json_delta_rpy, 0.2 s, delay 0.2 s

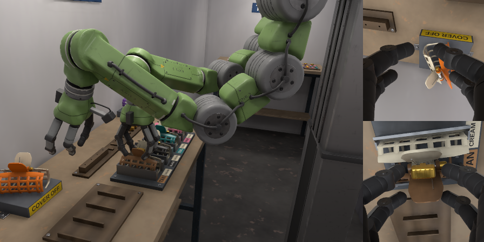R 439 169 939, 0 0 -100, -100 9 0, 40, tips 18 -28 147, 18 28 147, -18 29 147, -18 -29 147. L 547 332 1019, 35 -16 -92, 0 98 -17, 20, tips 19 18 147, 18 -18 147, -18 -40 147, -18 41 147. Base. Camera 127 899 1333, 23 -91 -35, -96 -26 4

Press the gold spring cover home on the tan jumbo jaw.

{"right": {"position": {"x": 0.1, "y": 0.1, "z": 5.1}, "rotation": {"roll": -0.1, "pitch": 0.1, "yaw": 1.5}, "grip": 0.29}}
